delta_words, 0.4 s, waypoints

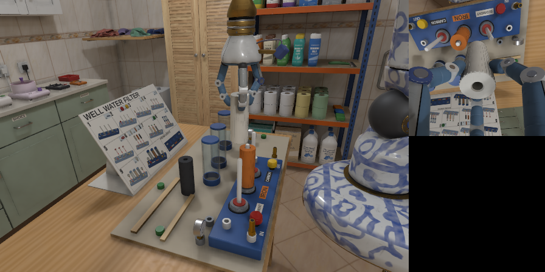R 78 179 590, 1 100 0, -88 1 -48, 36, tips 0 -25 146, 23 13 146, -23 13 146. Base. Camera 1308, -2 41 91, 100 4 0

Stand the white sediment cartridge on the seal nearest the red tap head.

R away 1 tipnear 1 close 14t500517493i479488490m519487490 B492534500
